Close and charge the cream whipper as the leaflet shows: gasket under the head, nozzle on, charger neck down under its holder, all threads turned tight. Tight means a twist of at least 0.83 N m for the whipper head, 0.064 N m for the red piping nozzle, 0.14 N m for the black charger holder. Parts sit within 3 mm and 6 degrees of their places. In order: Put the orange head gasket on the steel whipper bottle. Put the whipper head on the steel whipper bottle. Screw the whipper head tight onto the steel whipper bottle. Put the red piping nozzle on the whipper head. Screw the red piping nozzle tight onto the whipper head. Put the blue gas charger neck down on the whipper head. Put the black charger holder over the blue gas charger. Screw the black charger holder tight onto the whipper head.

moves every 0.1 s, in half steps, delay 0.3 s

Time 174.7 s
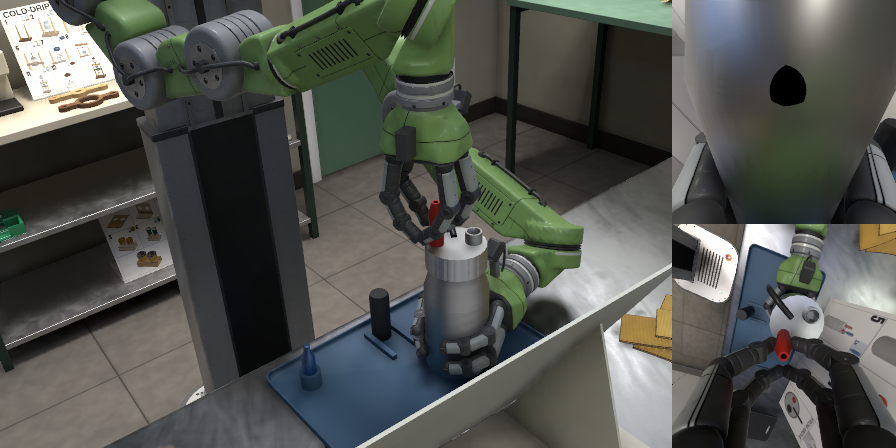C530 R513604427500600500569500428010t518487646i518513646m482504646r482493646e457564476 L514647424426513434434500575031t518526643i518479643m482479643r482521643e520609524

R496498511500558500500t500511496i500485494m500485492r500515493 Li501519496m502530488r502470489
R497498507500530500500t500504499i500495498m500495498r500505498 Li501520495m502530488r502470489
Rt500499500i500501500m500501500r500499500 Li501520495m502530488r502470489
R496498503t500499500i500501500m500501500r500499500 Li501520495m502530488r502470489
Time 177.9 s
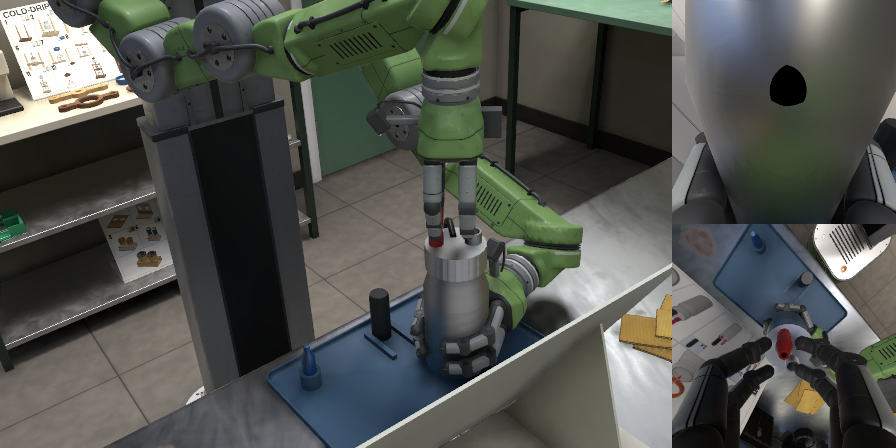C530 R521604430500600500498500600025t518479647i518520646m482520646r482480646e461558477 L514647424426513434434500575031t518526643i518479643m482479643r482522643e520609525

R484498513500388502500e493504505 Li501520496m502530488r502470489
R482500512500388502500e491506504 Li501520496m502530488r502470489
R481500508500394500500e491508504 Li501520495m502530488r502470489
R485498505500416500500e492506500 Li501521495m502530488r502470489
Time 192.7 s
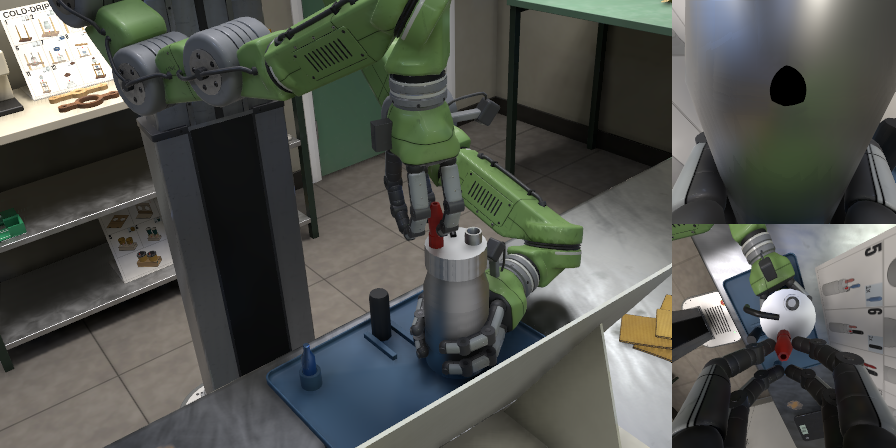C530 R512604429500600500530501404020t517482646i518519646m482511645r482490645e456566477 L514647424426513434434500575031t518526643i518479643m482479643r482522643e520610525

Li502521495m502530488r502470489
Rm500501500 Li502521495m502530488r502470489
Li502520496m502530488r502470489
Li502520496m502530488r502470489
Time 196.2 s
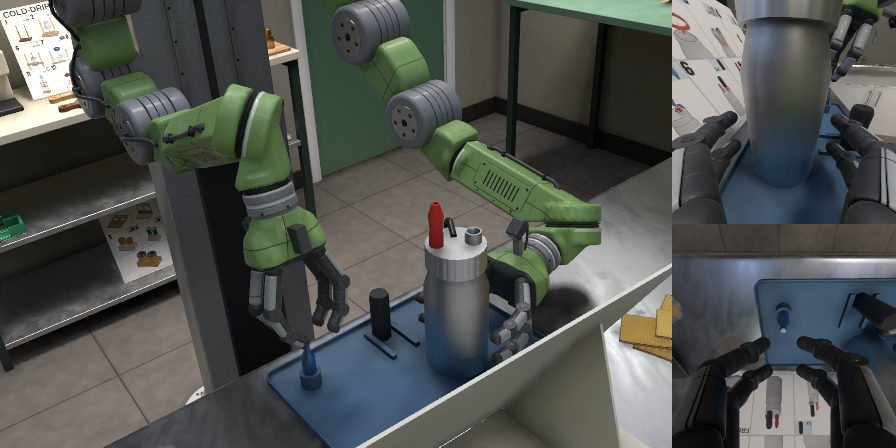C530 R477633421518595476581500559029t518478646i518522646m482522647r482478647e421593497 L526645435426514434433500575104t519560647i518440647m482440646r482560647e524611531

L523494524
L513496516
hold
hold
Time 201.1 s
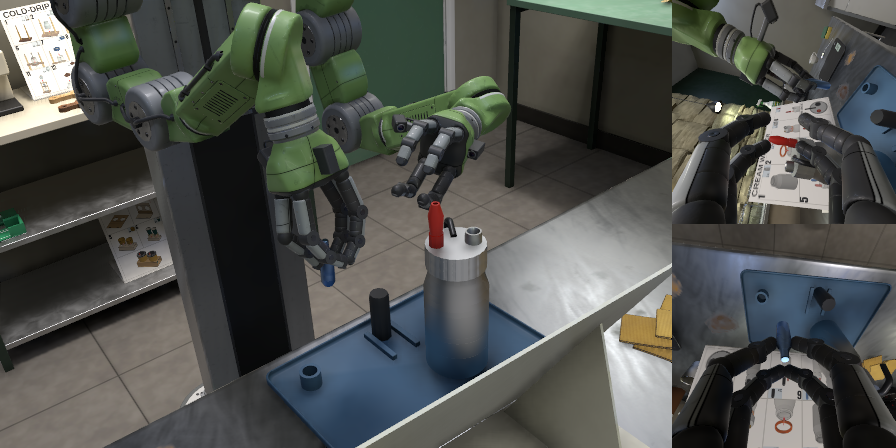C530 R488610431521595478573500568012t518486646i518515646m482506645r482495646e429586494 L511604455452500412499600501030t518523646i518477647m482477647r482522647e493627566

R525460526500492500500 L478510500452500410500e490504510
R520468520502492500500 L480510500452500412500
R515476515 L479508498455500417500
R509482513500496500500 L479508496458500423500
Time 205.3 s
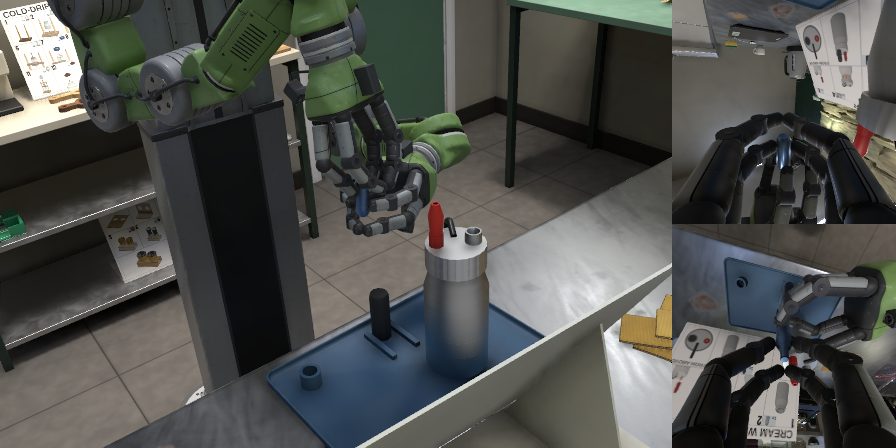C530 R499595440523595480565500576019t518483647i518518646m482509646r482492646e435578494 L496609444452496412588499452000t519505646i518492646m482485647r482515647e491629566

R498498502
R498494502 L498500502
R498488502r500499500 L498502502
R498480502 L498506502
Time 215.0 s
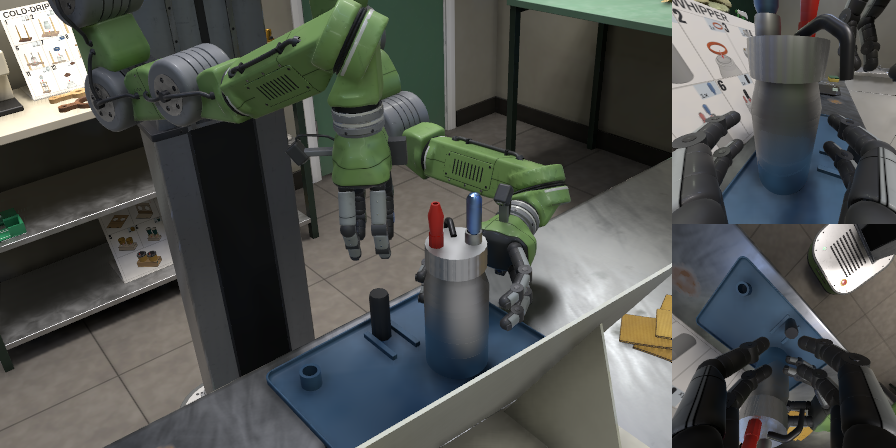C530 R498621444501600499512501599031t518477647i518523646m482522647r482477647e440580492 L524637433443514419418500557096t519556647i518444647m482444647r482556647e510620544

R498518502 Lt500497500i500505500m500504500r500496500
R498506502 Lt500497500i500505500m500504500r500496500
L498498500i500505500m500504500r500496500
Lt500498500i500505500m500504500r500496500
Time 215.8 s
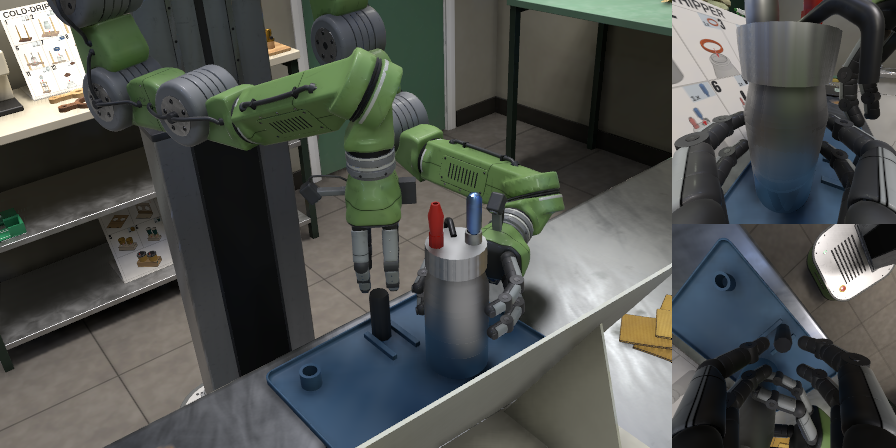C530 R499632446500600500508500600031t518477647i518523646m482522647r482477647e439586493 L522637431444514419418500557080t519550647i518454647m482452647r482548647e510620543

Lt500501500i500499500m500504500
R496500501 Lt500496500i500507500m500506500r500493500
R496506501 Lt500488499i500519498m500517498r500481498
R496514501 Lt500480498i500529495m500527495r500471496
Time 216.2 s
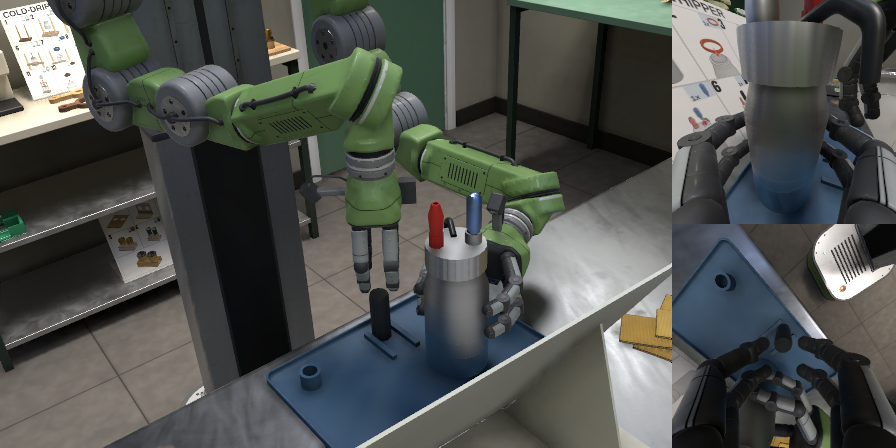C530 R499632446500600500508500600031t518477647i518523646m482522647r482477647e439586493 L522637431444514419418500557076t519547647i518455646m482455647r482549647e510620543

R498528502 Lt500480498i500529495m500528495r500471496
R498536502
R498538502
R496532501t500503500i500498500m500497500r500503500
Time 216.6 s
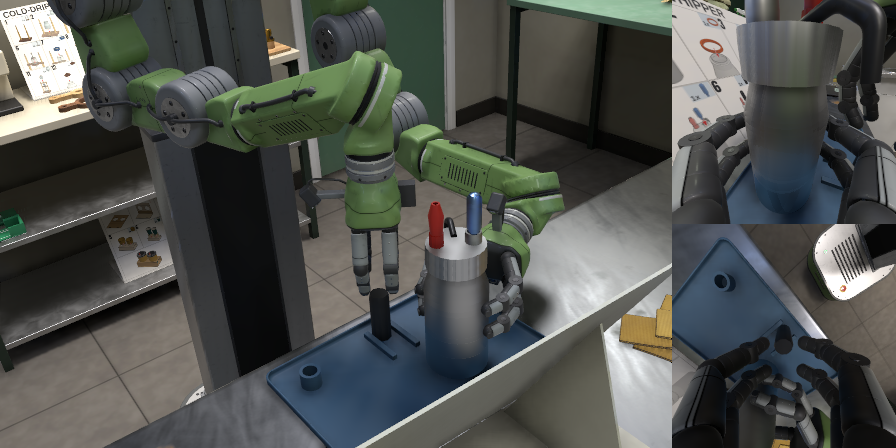C530 R499634446500600500508500600031t518477647i518523646m482522647r482477647e439587493 L522637431444514419418500557073t518546646i518457646m482457647r482546646e510620543

R496522501t500505500i500495500m500495500r500506500
R498510500t500505500m500495500
R498504502t500505500i500495500m500495500r500506500
Rt500505500i500495500m500495500r500506500
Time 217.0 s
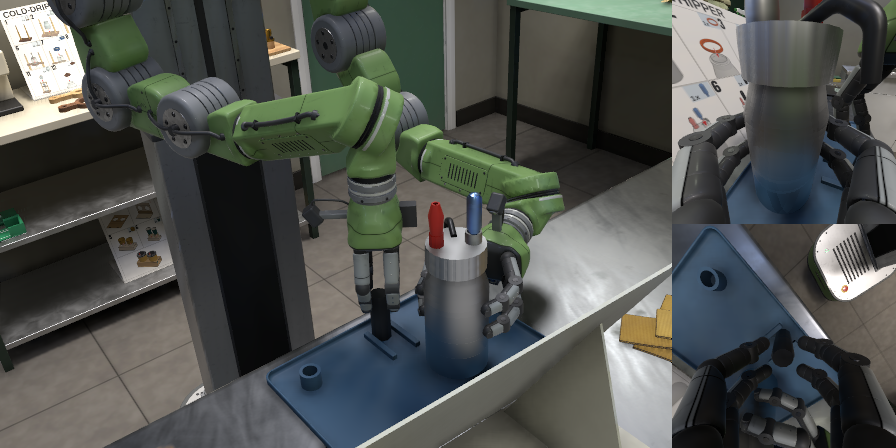C530 R499641446500600500508500600028t518478647i518523646m482521647r482478647e439591494 L522637431444514419418500557072t519546646i518457646m482457647r482546646e510620543

Rt500505500i500495500m500495500r500506500
Rt500505500i500495500m500495500r500506500
Rt500505500i500495500m500495500r500506500
R498500502t500505500i500495500m500495500r500506500
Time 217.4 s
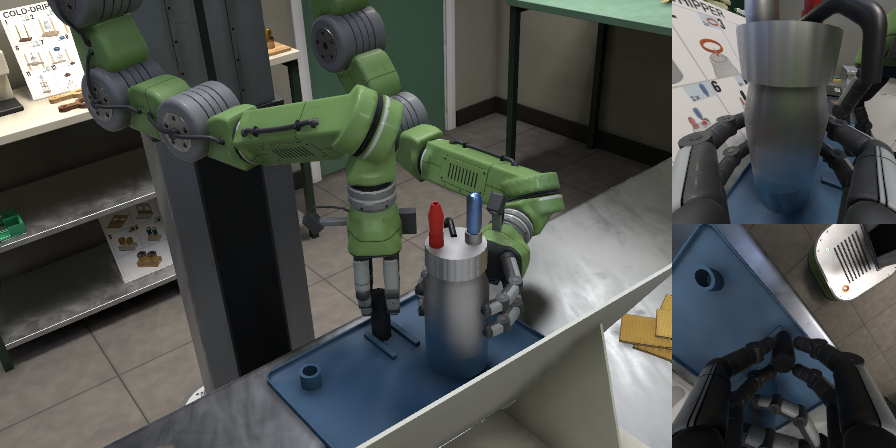C530 R499642446500600500508500600016t518485647i518517646m482515647r482486647e439592494 L522637431444514419418500557072t519546646i518457646m482457647r482546646e510620543

Rt500505500i500495500m500494500r500506500
Rt500505500i500499500m500494500
Rt500503499i500496499m500495498r500505498
Rt500509495i500486493m500486492r500515492
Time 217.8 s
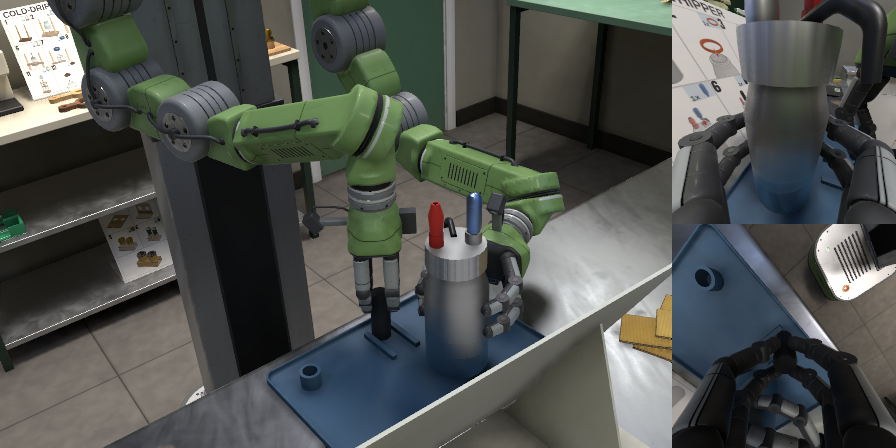C530 R499643446500600500508500600005t518490647i518512647m482510647r482492647e439592494 L522637431444514419418500557072t519546646i518457646m482457647r482546646e510620543

R498498500t500515491i500476488m500477487r500524486
R498494500t500516490i500475486m500475485r500526484
R498490500t500515492i500476487
R498478502500498500500
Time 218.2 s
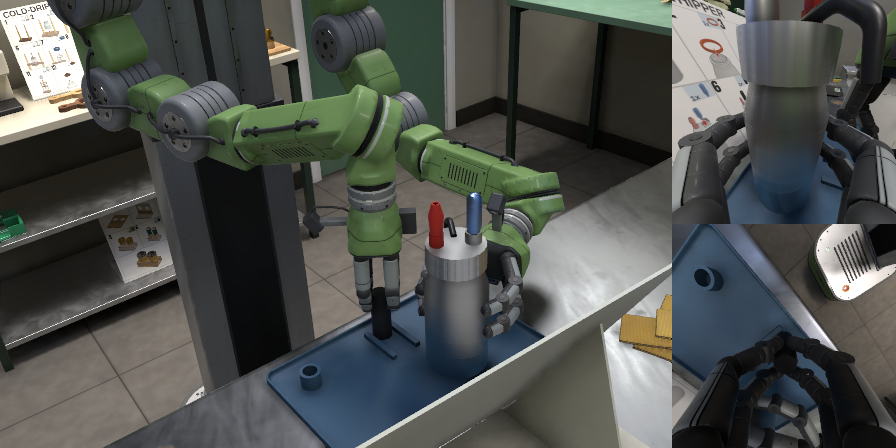C530 R499643446500600500508500600000t519494646i518509646m482507646r482495647e439592494 L522637431444514419418500557072t519546646i518457646m482457647r482546646e510620543

R498464502498494500500
R500444502496482499500
R500432500493468495500e495462503 Le502500498
R500422500490446490500
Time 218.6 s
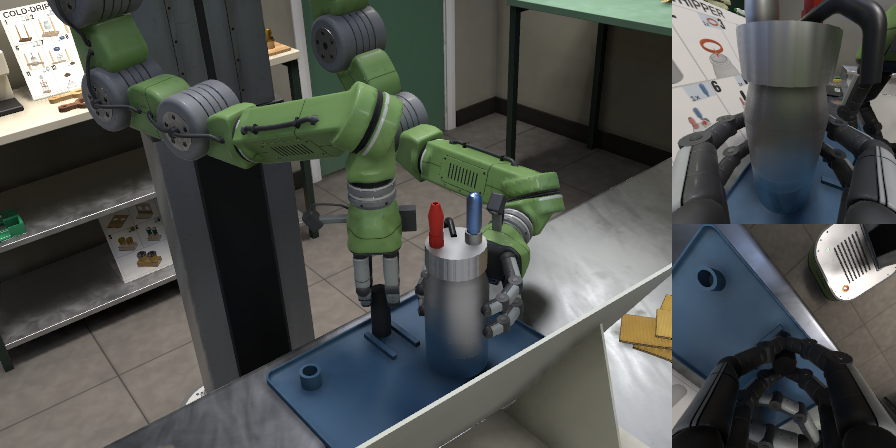C530 R499640446500600500507500600000t519496645i518507645m482506645r482495646e439590494 L522637431444514419418500557072t519546646i518457646m482457647r482546646e510620543

R500420500486428491500
R502418500482416491500
R505418497480410494500e498484502 Le504498497
R509416494479408498500e507490495
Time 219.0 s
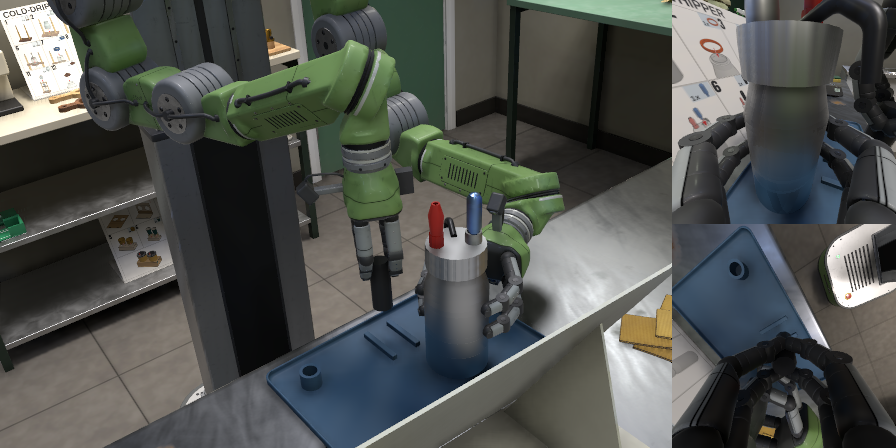C530 R499626446506600495478506597000t519496645i518507645m482506645r482495646e436583496 L522637431444514419418500557072t519546646i518457646m482457647r482546646e510620543

R515414491478408502500e516480487
R522410487478408504500e525456483 Le502500498
R529408482479408508500e532440475 Le502502498
R536406477482408512500e539418470 Le502504498
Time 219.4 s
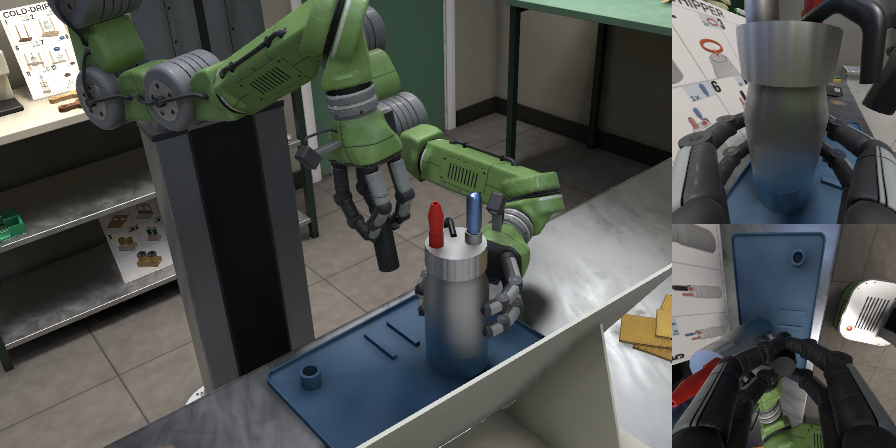C530 R501609444516598487426520564000t519496645i518507645m482506645r482495646e437579495 L522637431444514419418500557072t519545646i518457646m482457647r482546646e510620543

R540408476485408515500e546404466 Le502504498
R544418475489408518500e553406461 Le502502500
R548432474492408520500e562418455 Le502502498
R552454475496410521500e566432454 Le504500497
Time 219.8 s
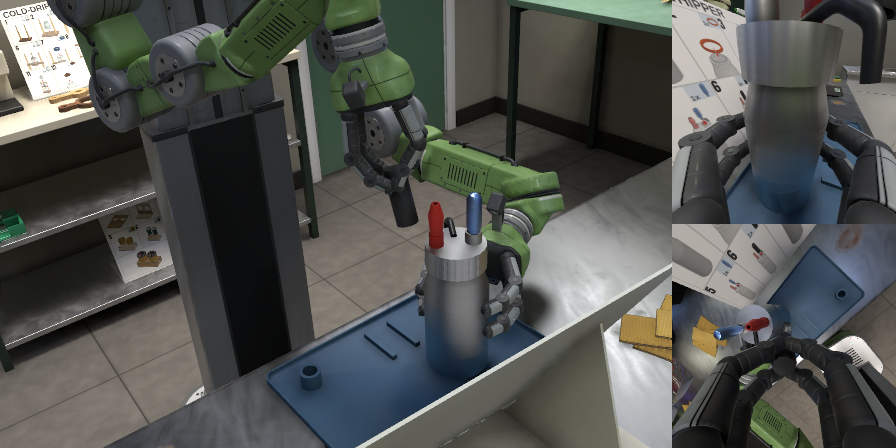C530 R509588439518597486402517494000t519496645i518507645m482506645r482495646e444563490 L522637431444514419418500557072t519546646i518457646m482457647r482546646e510621543

R555474477500414520500e567438456 Le502500498
R549490480503422518500e561442459 Le500500498
R541496482505436515500e532472477 Le504492497
R530500488506454511500e543458471 Le503494495
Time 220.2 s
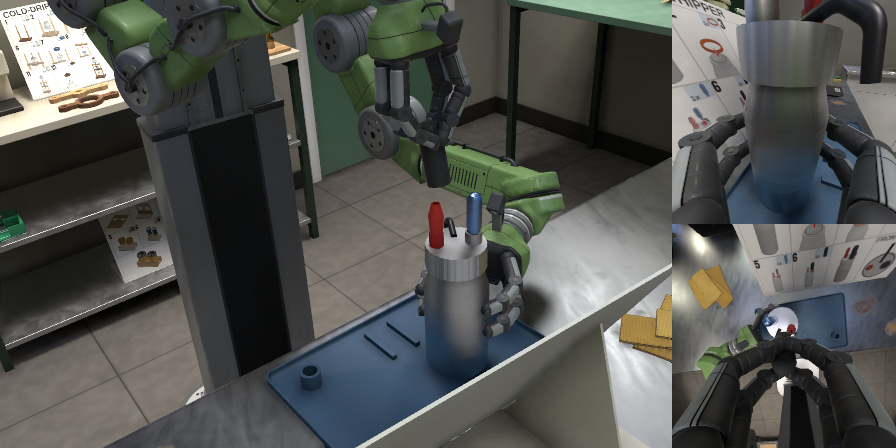C530 R519578435510599492419504442000t519496645i518507645m482506645r482495646e458546481 L522637431444514418418500557072t519546646i518457646m482457647r482546646e510621543

R519500492506472509500e533458479 Le503498495
R508502498503486505500
hold
hold
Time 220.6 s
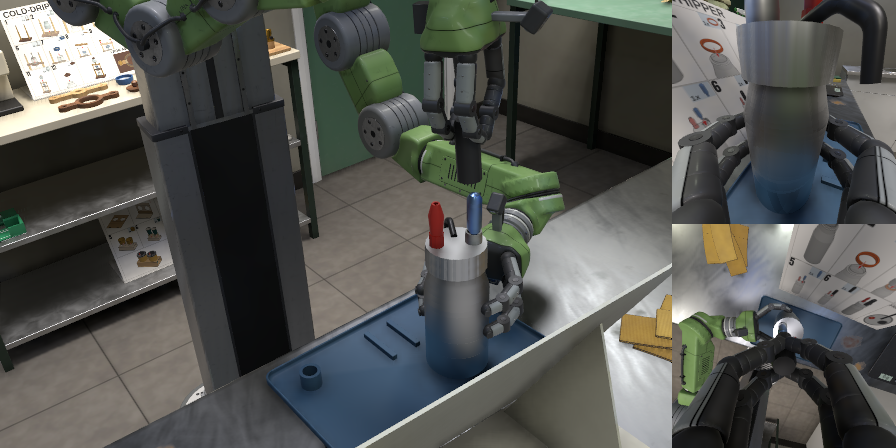C530 R527577431501600499449500414000t519496645i518507645m482506645r482495646e467536476 L522637431444514418418500557072t519546646i518457646m482457647r482546646e510621543

hold
R494498501500500498500
hold
R496502503
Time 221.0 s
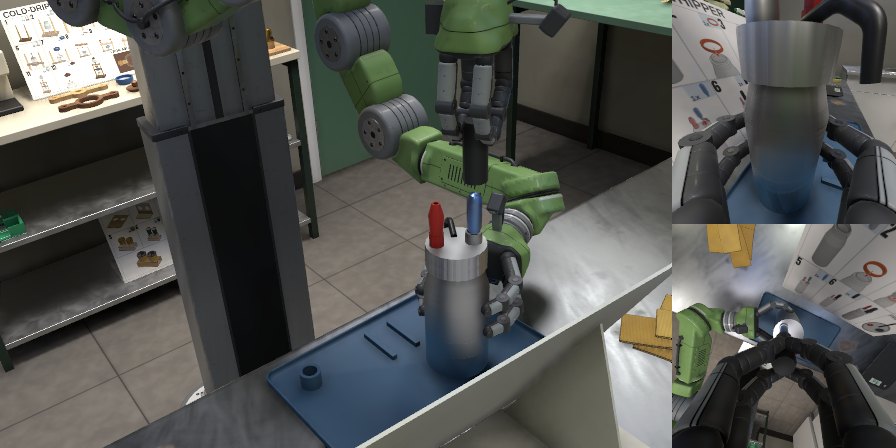C530 R528578431499600500452500412000t519496645i518507645m482506645r482495646e467535476 L522637431444514418418500557072t519546646i518457646m482457647r482546646e510621543

R496506503
R496510503
R496512503
R496516503
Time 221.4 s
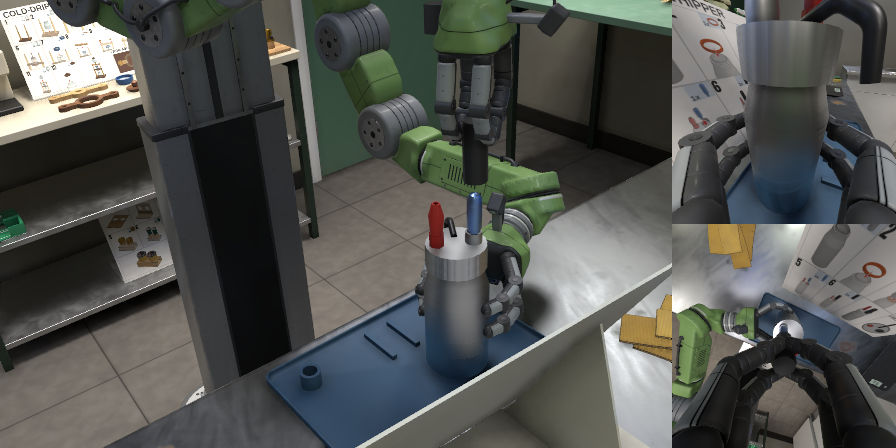C530 R528578431500600500452500412000t519496645i518507645m482506645r482495646e467536475 L522637431444514418418500557072t519546646i518457646m482457647r482546646e510621543

R496518503
R496520503
R496518503
R496522503
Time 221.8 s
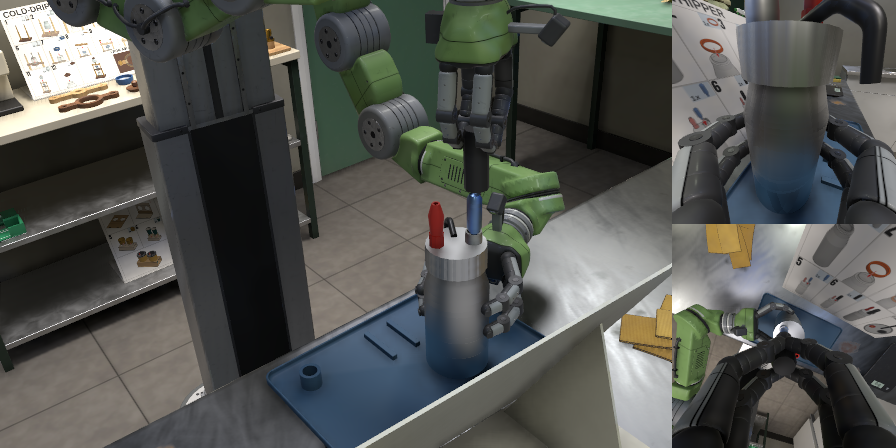C530 R528581431500600500452500412000t519496645i518507645m482506645r482495646e467539475 L522637431444514418418500557072t519546646i518457646m482457647r482546646e510621543

R496524501
R494530501
R494530501
R495530503
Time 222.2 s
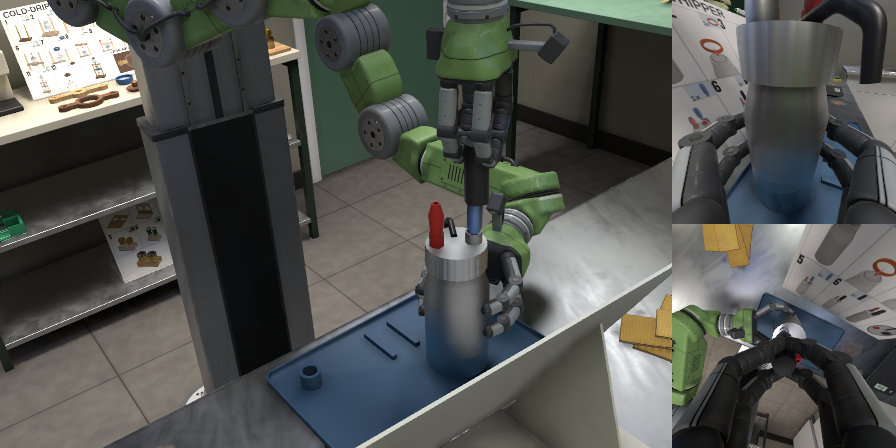C530 R528586431500600500452500412000t519496645i518507645m482506645r482495646e467543476 L522637431444514418418500557072t519546646i518457646m482457647r482546646e510621543

R496526503
R496520503
R496516503
R496514503
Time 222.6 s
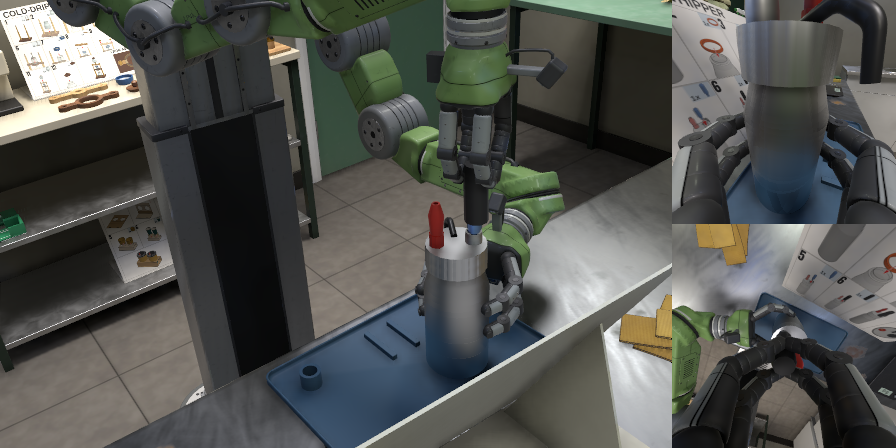C530 R528592431500600500452500412000t519496645i518507645m482506645r482495646e467548476 L522637431444514418418500557072t519546646i518457646m482457647r482546646e510621543

R495512503
R495514503m500477487
R494516501
hold
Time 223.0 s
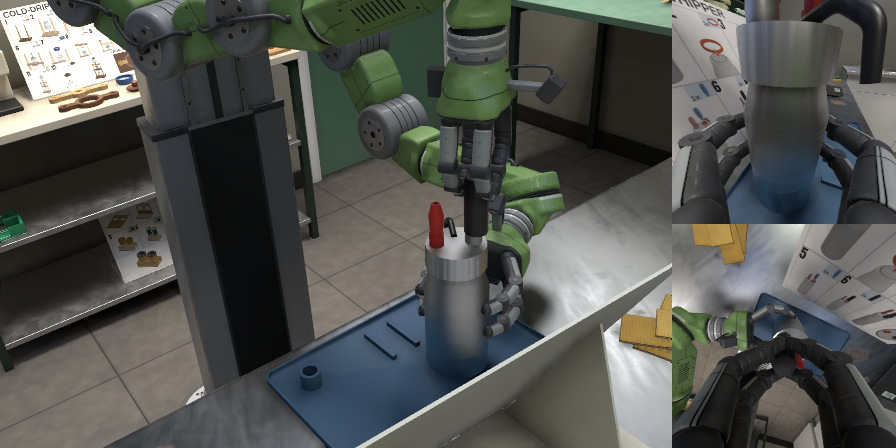C530 R528595431500600500452500412000t519496645i518507645m482506645r482495646e467550476 L522637431444514418418500557072t519545646i518457646m482457647r482546646e510621543

hold
Rt499512494i500481490m500483490r500519489
R496500503t499513493i500479489m500481489r500521488
Rt499514493i500478488m500480488r500523487
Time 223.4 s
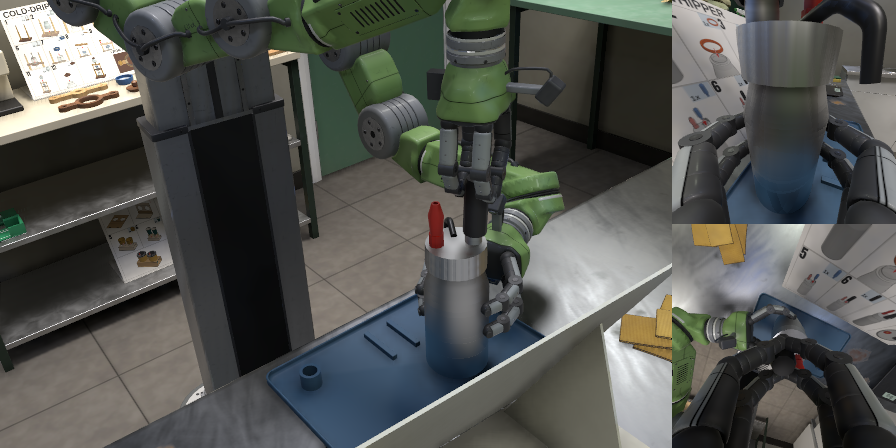C530 R528597431500600500452500412000t520496645i518507645m482503644r482498645e467552476 L522637431444514418418500557072t519545646i518457646m482457647r482546646e510621543

R496500503500510500500
R496500503500528500500r500523486
R496500501500556500500t499514492m500479488
R498500500502588500500
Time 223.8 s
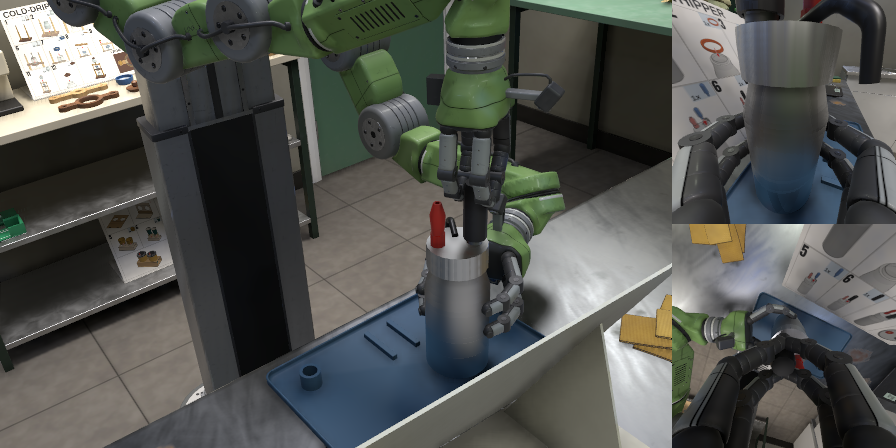C530 R528597431500600500452500413000t520496645i518507645m482503644r482497646e467552476 L522637431444514419418500557072t519545646i518457646m482457647r482546646e510621543

R498500502502608500500
R496500503500616500500i500477488
R496500503500618500500
R496500503500620500500
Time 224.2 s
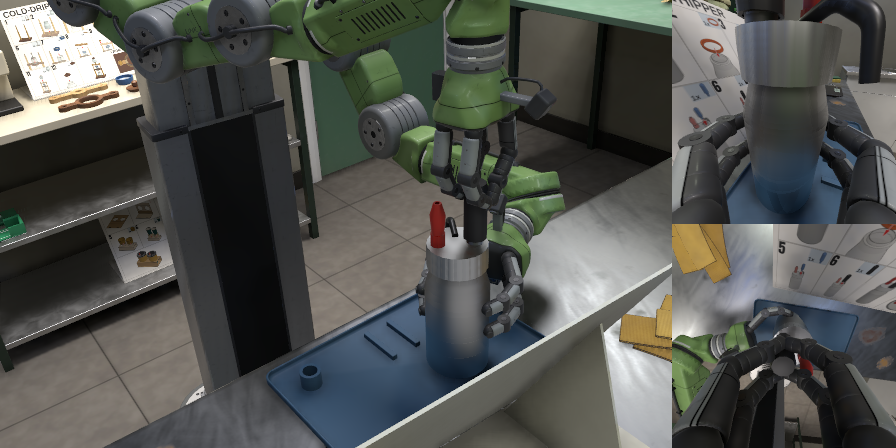C530 R528597431500600500418500443000t520496645i518507645m482504644r482498646e467554475 L522637431444514419418500557072t519545646i518457646m482457647r482546646e510621543

R496500503500620500500e503508495
R498500500500618500500e502500498
R496500501500618498500e502500498
R496500501500618498500
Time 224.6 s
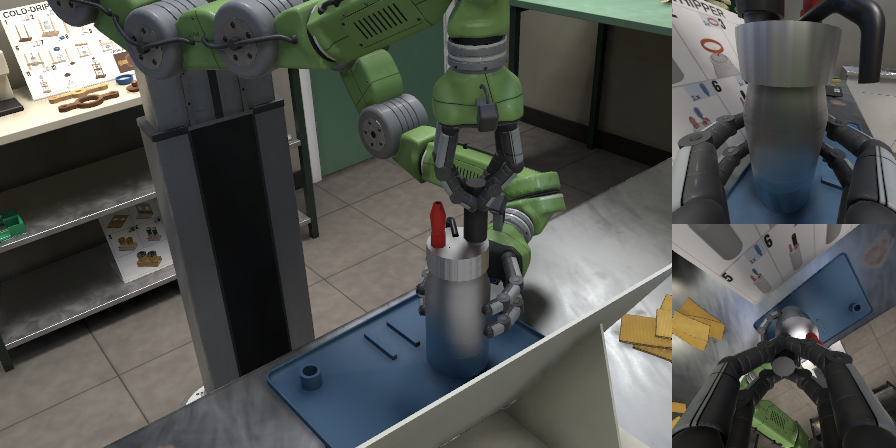C530 R528597431500600500403500522000t520496645i518507645m482504645r482498645e468558475 L522637431444514419418500557072t519545646i518457646m482457647r482546646e510621543

R496500503500618500500e504502497
R496500501502618500500e504496497
R496500501502620500500
R496500501500620498500e500500498 Le502500498
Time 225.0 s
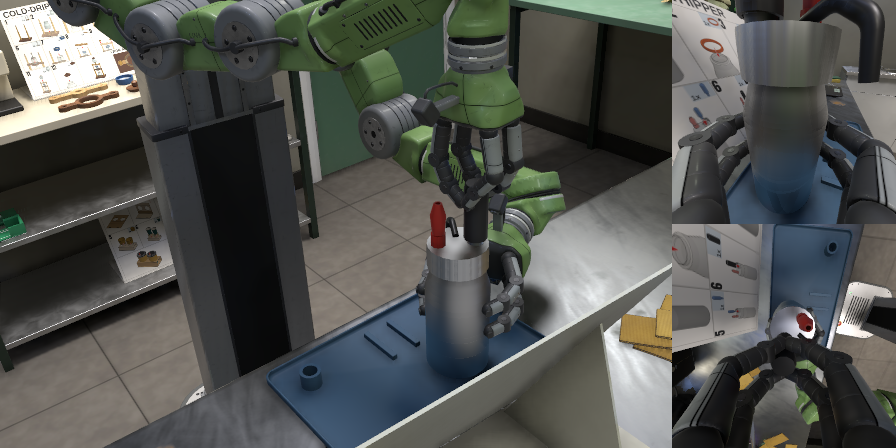C530 R528597431500600500450501587000t520496645i518507645m482504645r482498645e469558474 L522637431444514419418500557072t519545646i518457646m482457647r482545647e510621543

R496500501500618498500
R496500501500618500500
R496500501500618500500e502500498 Le500502498
R496500501500618498500
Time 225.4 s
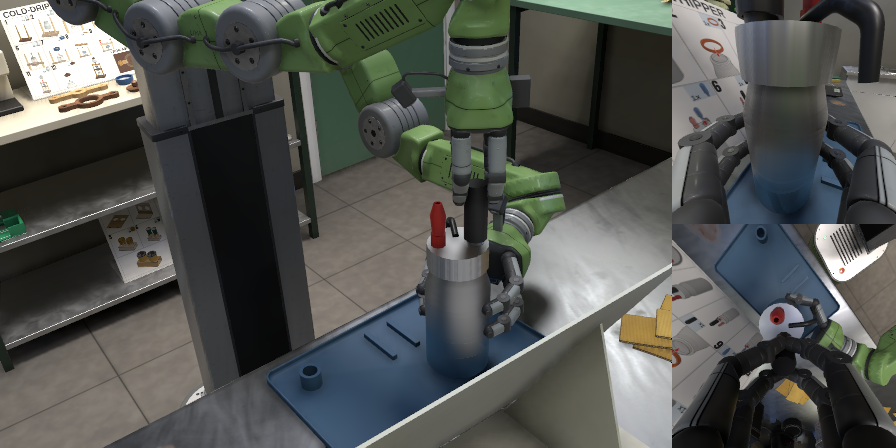C530 R528597431500600500531500595000t520496645i518507645m482504645r482498645e468558474 L522637431444514419418500557072t519545646i518457646m482457647r482545647e510621543

R494500501500618498500e498500498 Le500502498
R494500501500620500500
R494500501500618500500e498494498 Le504500497
R496500501500618498500
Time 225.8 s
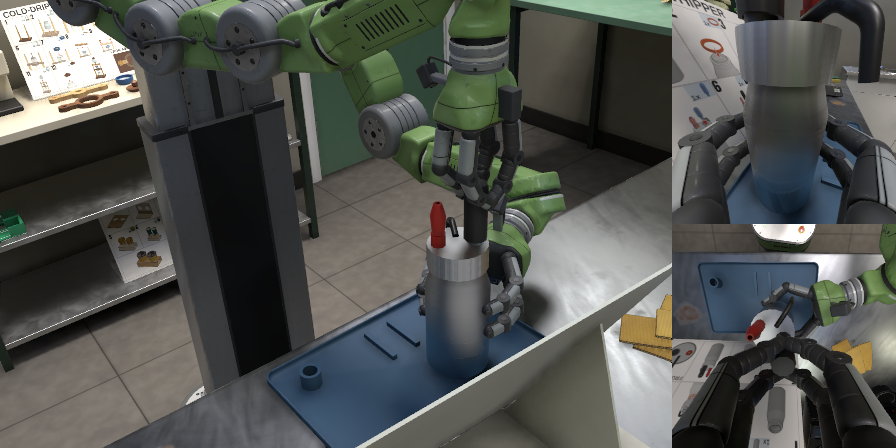C530 R528597431500600500591500541000t520496645i518507645m482503644r482497646e469559474 L522637431444514419418500557072t519545646i518457646m482456647r482545647e510621543

R496500501500618498500e498500498 Le504500497
R494500501500618500500
R494500501500618500500e500504498
R496500503500616500500
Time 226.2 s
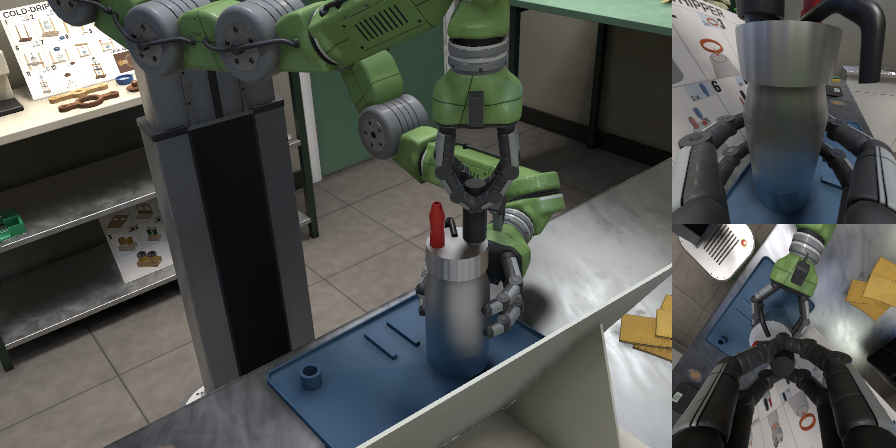C530 R528597431500600500592500461000t520496645i518506645m482503644r482497646e468559474 L522637431444514419418500557072t519545646i518457646m482456647r482545647e510621543

R496500503500602500500
R496500503500576500500
R495500503500548500500t499512494i500481490m500483490r500521488
Rt499502498i500492496m500495497r500507495
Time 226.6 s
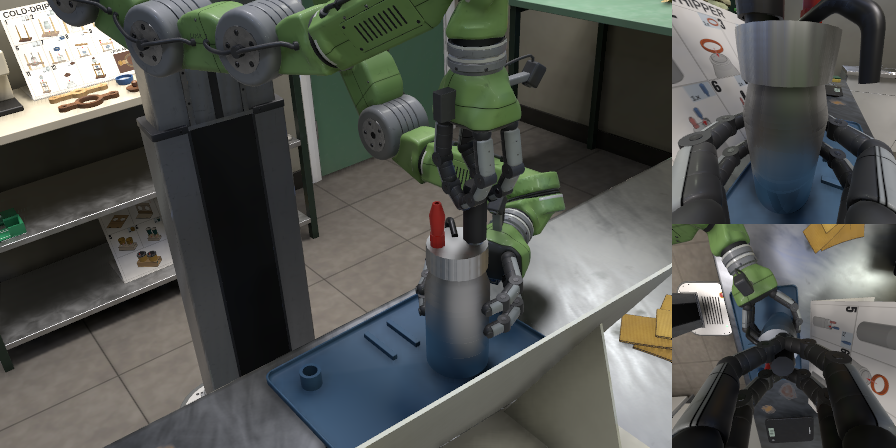C530 R528597431500600500534500406000t520496645i518506645m482503644r482497646e469560474 L522637431444514419418500557072t519545646i518457646m482457647r482545647e510621543

R496500503500506500500t499491501i500506500m500509501r500492499
R496500503t499488502i500511502m500515503r500486501
Rt499487502i500512502m500516503r500485502
Rt499489502r500486502
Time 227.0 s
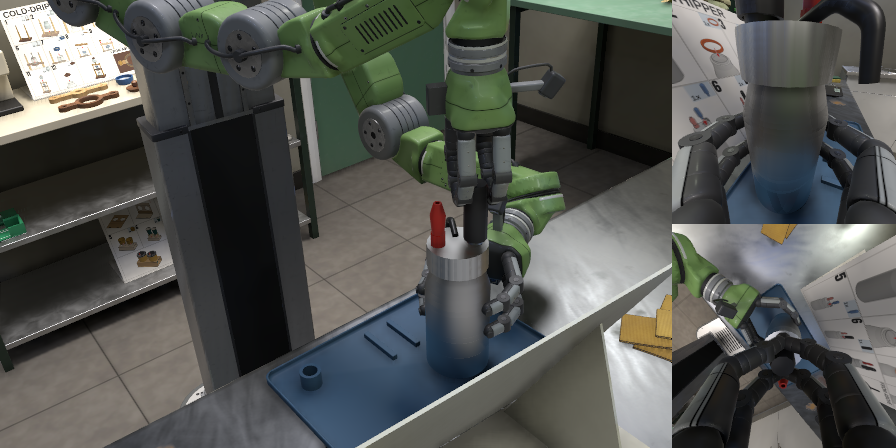C530 R528597431500600500506500400000t520494645i518507645m482503644r482496645e469560474 L522637431444514419418500557072t519545646i518457646m482456647r482545647e510621543

Ri500503501m500504501r500489502
Rt499500500r500496501
R495496503500490498500t500503500m500499500r500501500
R495496503500470498500i500499500r500503500
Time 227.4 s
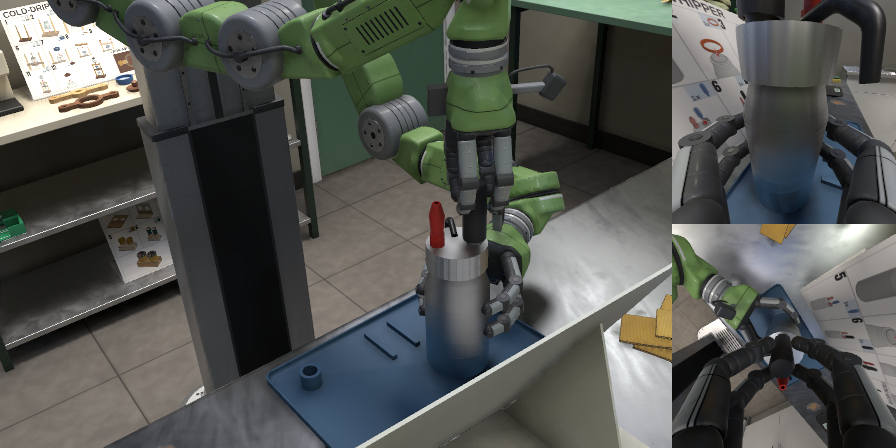C530 R528597431500600500506500400022t519480647i518518647m482518647r482482646e469560474 L522637431444514419418500557072t519545646i518457646m482457647r482546647e510621543

R495494503500442500500
R494492501498414500500r500502500
R494494501498394500500e495470503 Le504500497
R495496503500384500500
